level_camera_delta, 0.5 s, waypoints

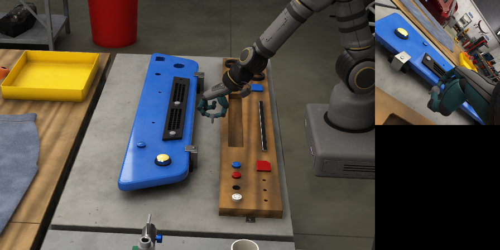R 86 896 1584, 0 100 0, -98 0 19, 6, tips 14 25 90, 15 51 92, 5 37 54. Base. Camera 969, 1 50 86, 100 -2 0

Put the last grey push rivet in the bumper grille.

R429499702500496500494t500503499i501496499m500500500 B500500500
